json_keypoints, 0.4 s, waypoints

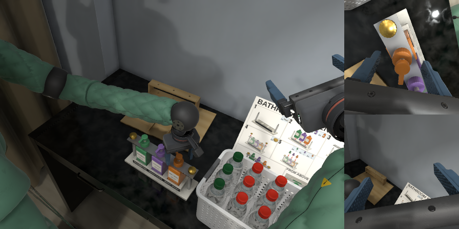R 582 -511 630, 71 67 -21, 68 -59 43, 110. L 564 -271 157, 0 0 -100, -87 49 0, 73. Base. Camera 129 -574 896, 55 44 -71, 66 -75 5
{"right": {"points": [496.2, -591.3, 654.9, 537.2, -472.6, 601.5, 626.0, -549.2, 657.7]}, "left": {"points": [564.1, -270.9, 277.0, 523.3, -248.1, 157.2, 603.9, -293.6, 156.8]}, "base": [0.0, 0.0, 0.000]}

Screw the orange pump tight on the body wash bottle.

{"right": {"points": [496.4, -591.1, 655.1, 537.3, -472.4, 601.5, 626.2, -548.8, 657.8]}, "left": {"points": [563.2, -271.0, 263.2, 522.7, -248.0, 143.3, 603.2, -293.9, 143.1]}}
